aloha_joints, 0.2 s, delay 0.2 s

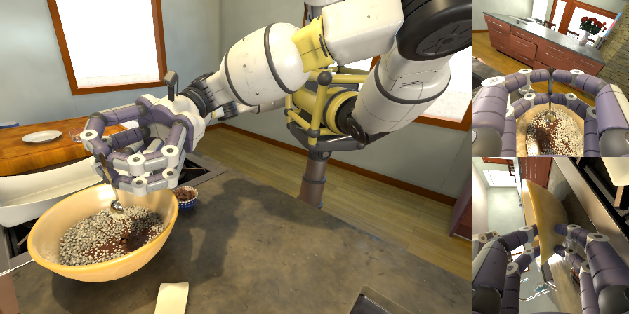R joints 79 -16 -70 51 -84 38 -30, 784 526 101, 14 92 -38, -8 -37 -93, 26, tips 29 -30 234, 29 21 234, -29 20 234, -29 -25 234. L joints -31 134 27 115 -133 91 41, 762 735 270, 51 83 -24, 85 -45 26, 5, tips 29 16 210, 29 -14 211, -29 -12 211, -29 12 210. Torso joints 536. Camera 591 1095 466, -11 -90 -43, -99 11 3
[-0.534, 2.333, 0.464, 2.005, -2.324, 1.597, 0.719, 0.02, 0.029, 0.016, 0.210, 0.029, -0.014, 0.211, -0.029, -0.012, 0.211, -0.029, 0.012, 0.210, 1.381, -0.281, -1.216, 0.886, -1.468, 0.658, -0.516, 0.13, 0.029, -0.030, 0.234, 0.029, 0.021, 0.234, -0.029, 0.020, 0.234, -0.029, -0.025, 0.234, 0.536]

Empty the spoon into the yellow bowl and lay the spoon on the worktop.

[-0.448, 2.299, 0.567, 1.950, -1.985, 1.616, 0.581, 0.00, 0.029, 0.005, 0.203, 0.029, 0.005, 0.200, -0.029, 0.004, 0.200, -0.029, -0.002, 0.202, 1.371, -0.277, -1.212, 0.894, -1.468, 0.645, -0.525, 0.06, 0.029, -0.026, 0.233, 0.029, 0.016, 0.232, -0.029, 0.016, 0.233, -0.029, -0.018, 0.231, 0.536]
